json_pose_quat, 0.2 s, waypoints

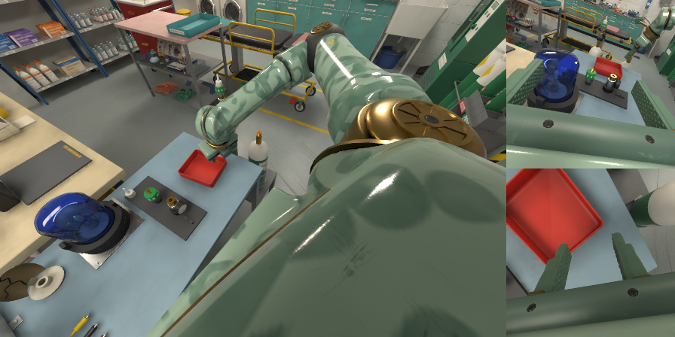R 421 -283 116, 33 -18 -93, -18 -98 12, 52. L 426 266 238, 41 -91 -7, -91 -42 4, 110. Base. Camera 90 -56 572, 36 -45 -82, -78 -63 0
{"right": {"position": [0.421, -0.283, 0.116], "rotation": [0.077, 0.979, -0.078, 0.173], "gripper": 0.052}, "left": {"position": [0.426, 0.266, 0.238], "rotation": [0.380, 0.623, -0.384, 0.565], "gripper": 0.110}, "base": [0.000, 0.000, 0.000]}

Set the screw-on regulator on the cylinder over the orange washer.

{"right": {"position": [0.425, -0.217, 0.115], "rotation": [0.057, 0.991, -0.029, 0.119], "gripper": 0.055}, "left": {"position": [0.425, 0.266, 0.238]}}
